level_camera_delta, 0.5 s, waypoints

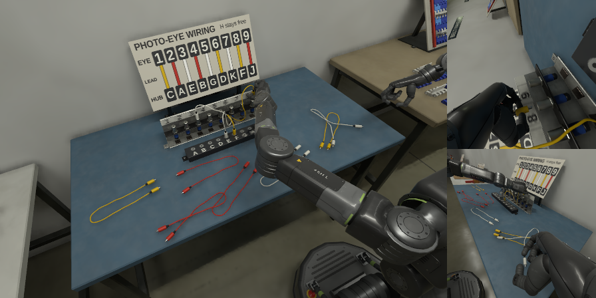R 640 624 763, -25 88 -40, -85 0 52, 9, tips 17 30 107, 18 64 107, 7 44 74, -10 40 66, -21 39 60. L 94 645 933, -59 39 70, -74 8 -67, 2, tips 18 -34 106, 19 -57 108, 7 -45 62, -10 -43 56, -22 -42 51. Base. Camera 785, -4 74 67, 100 6 0

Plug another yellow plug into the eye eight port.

R500500500500500500501t500499500i500500500m500500500r500500500l499500500 L498510499497500503498t501492496i501509495m500500500r500500500l500500500 B500500500
